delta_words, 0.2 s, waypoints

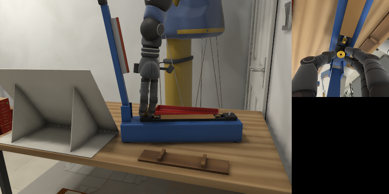R -12 246 738, -13 99 -2, 13 -1 -99, 24, tips 0 -24 177, 15 23 178, -15 22 178. Base. Camera 356, -1 27 96, 100 4 0

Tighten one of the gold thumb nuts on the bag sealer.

R left 1 ccw 22 close 1t500502500i500498500m500498500 B500500500
